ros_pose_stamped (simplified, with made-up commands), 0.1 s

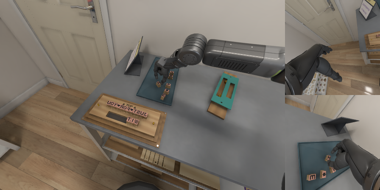R 589 -199 47, 0 0 -100, 95 31 0, 16, tips 15 25 125, 15 69 126, 6 44 74, -10 41 66, -21 39 60. L 385 333 276, 0 0 -100, -100 0 0, 96, tips 15 12 123, 21 -106 124, 4 -106 125, -13 -107 122, -28 -104 102. Base. Head -12 35. Camera 199 -17 404, 64 -17 -75, -20 -98 5
right_pose: {position: {x: 0.5886, y: -0.1987, z: 0.0474}, orientation: {x: -0.587, y: -0.810, z: 0.001, w: 0.000}}
right_gripper: {position: 0.0162}
right_thumb: {thumb_x: 0.0154, thumb_y: 0.0254, thumb_z: 0.1245}
right_index: {index_x: 0.0150, index_y: 0.0695, index_z: 0.1257}
right_middle: {middle_x: 0.0058, middle_y: 0.0438, middle_z: 0.0742}
right_ring: {ring_x: -0.0100, ring_y: 0.0406, ring_z: 0.0661}
right_little: {little_x: -0.0215, little_y: 0.0388, little_z: 0.0598}
left_pose: {position: {x: 0.3850, y: 0.3335, z: 0.2763}, orientation: {x: 0.707, y: -0.707, z: 0.000, w: 0.001}}
left_gripper: {position: 0.0960}
left_thumb: {thumb_x: 0.0150, thumb_y: 0.0120, thumb_z: 0.1231}
left_index: {index_x: 0.0211, index_y: -0.1057, index_z: 0.1242}
left_middle: {middle_x: 0.0040, middle_y: -0.1062, middle_z: 0.1253}
left_ring: {ring_x: -0.0126, ring_y: -0.1069, ring_z: 0.1215}
left_little: {little_x: -0.0281, little_y: -0.1044, little_z: 0.1022}
base: {forward: 0.0000, left: 0.0000, turn_left: 0.000}
head: {pan: -0.205, tilt: 0.613}

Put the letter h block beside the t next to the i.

right_pose: {position: {x: 0.5881, y: -0.1992, z: 0.0347}, orientation: {x: -0.586, y: -0.810, z: 0.001, w: 0.000}}
right_gripper: {position: 0.0163}
right_thumb: {thumb_x: 0.0155, thumb_y: 0.0252, thumb_z: 0.1245}
right_index: {index_x: 0.0147, index_y: 0.0691, index_z: 0.1257}
right_middle: {middle_x: 0.0057, middle_y: 0.0440, middle_z: 0.0744}
right_ring: {ring_x: -0.0100, ring_y: 0.0406, ring_z: 0.0662}
right_little: {little_x: -0.0214, little_y: 0.0388, little_z: 0.0597}
left_pose: {position: {x: 0.3851, y: 0.3333, z: 0.2763}, orientation: {x: 0.707, y: -0.707, z: 0.000, w: 0.002}}
base: {forward: -0.0002, left: -0.0001, turn_left: 0.000}
head: {pan: -0.202, tilt: 0.611}
